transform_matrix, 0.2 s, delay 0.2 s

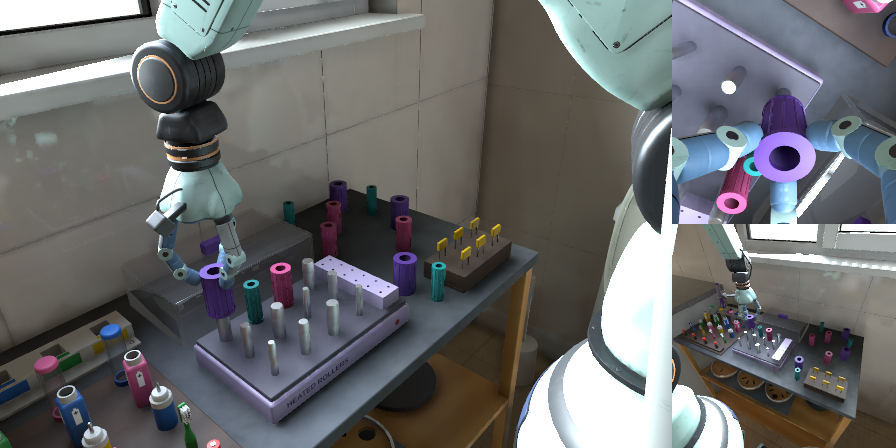R 442 170 911, 1 0 -100, 100 4 1, 33, tips 0 -24 146, 21 12 146, -22 12 146. Base. Camera -95 445 1272, 66 -60 -46, -69 -72 -5
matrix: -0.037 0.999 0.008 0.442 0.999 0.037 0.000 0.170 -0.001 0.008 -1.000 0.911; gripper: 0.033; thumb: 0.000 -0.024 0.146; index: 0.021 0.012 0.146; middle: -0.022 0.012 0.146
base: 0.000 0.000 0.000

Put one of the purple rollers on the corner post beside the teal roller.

matrix: -0.038 0.999 0.008 0.442 0.999 0.038 0.000 0.170 -0.001 0.008 -1.000 0.874; gripper: 0.018; thumb: 0.000 -0.019 0.144; index: 0.015 0.009 0.143; middle: -0.015 0.009 0.143
